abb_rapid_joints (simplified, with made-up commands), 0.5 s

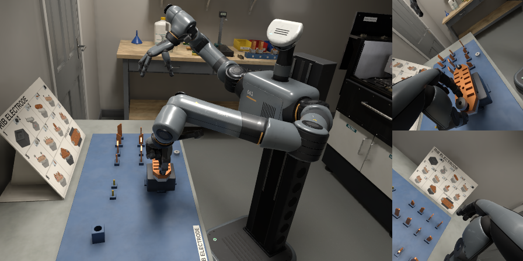R joints 75 105 -36 114 -87 92 -130, 453 -280 306, 0 0 -100, 95 -30 0, 96, tips 17 -13 122, 29 106 123, 6 107 125, -18 107 121. L joints 85 57 -68 85 125 -73 -53, 600 89 127, 0 2 -100, 12 99 2, 17, tips 17 -22 123, 25 -67 125, 6 -44 65, -13 -42 58. Torso joints 583. Base. Camera 938 780 650, -49 -74 -45, -85 51 9
T_ROB_R: MoveAbsJ [74.6,104.9,-36.0,114.4,-87.0,92.3,-129.7], v10, fine, tool0;
T_ROB_R: g_MoveTo 96.0;
T_ROB_R: Set_thumb [16.9,-12.7,121.9];
T_ROB_R: Set_index [29.1,106.0,123.5];
T_ROB_R: Set_middle [5.6,107.0,124.6];
T_ROB_R: Set_ring [-18.0,106.8,121.1];
T_ROB_L: MoveAbsJ [84.9,56.6,-68.0,84.8,124.6,-73.4,-53.0], v10, fine, tool0;
T_ROB_L: g_MoveTo 17.4;
T_ROB_L: Set_thumb [17.0,-21.9,123.4];
T_ROB_L: Set_index [25.3,-67.2,125.0];
T_ROB_L: Set_middle [5.6,-44.3,64.8];
T_ROB_L: Set_ring [-13.4,-41.7,57.7];
Set_torso [583.5];
Set_base [0.0,0.0,0.0];

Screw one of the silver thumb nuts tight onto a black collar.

T_ROB_R: MoveAbsJ [74.6,104.7,-36.0,114.3,-87.2,92.5,-129.7], v10, fine, tool0;
T_ROB_L: MoveAbsJ [95.0,71.3,-87.6,113.3,89.7,-45.6,24.2], v300, fine, tool0;
T_ROB_L: g_MoveTo 17.0;
T_ROB_L: Set_thumb [16.8,-23.3,123.4];
T_ROB_L: Set_index [25.2,-69.4,125.0];
T_ROB_L: Set_middle [5.6,-44.1,74.3];
T_ROB_L: Set_ring [-13.2,-40.0,66.5];
Set_base [-0.1,0.0,0.0];
